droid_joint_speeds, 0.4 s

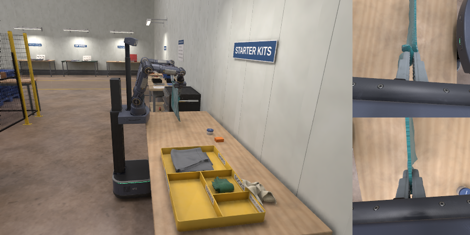R joints 14 16 21 84 -10 82 -85, 456 -221 1176, -1 27 -96, 100 4 0, 3. L joints 5 14 -1 77 16 91 -96, 452 218 1242, -1 -59 -80, -100 1 0, 6. Torso joints 580. Base. Camera 85 -2273 1594, 16 94 -30, 99 -16 2

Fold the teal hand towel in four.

[-0.15, -0.05, 0.01, -0.15, -0.17, 0.21, 0.22, 1.00, 0.05, 0.03, -0.03, 0.09, -0.04, -0.11, -0.11, 0.94, 0.000, 0.000, 0.000, 0.000]
